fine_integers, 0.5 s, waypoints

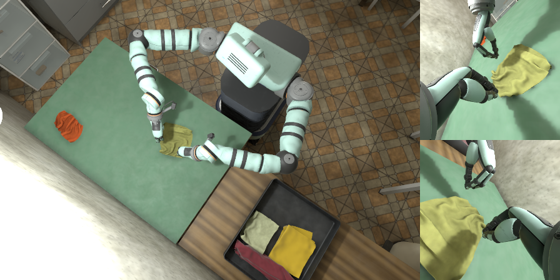R 631 -173 53, 8 5 -100, 84 54 9, 0, tips 12 38 104, 17 44 105, 4 41 104. L 633 -40 56, 4 -8 -100, -48 87 -9, 0, tips 12 -38 104, 19 -43 105, 4 -40 105. Base. Camera 761 195 1245, -20 -15 -97, -57 82 -1
63146,-17314,5285,14807,27143,1275,0,1249,3831,10395,1726,4437,10515,389,4094,10448,63302,-4041,5635,-7713,30233,-1433,0,1247,-3822,10381,1864,-4277,10500,405,-4033,10451,0,0,0

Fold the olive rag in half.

65121,-15893,2851,14332,27383,1457,0,1302,4101,10305,1772,4295,10430,384,4000,10453,63567,-6476,2867,-6778,30425,-1690,0,1227,-3894,10247,1827,-4273,10417,341,-4108,10441,9,-66,-3
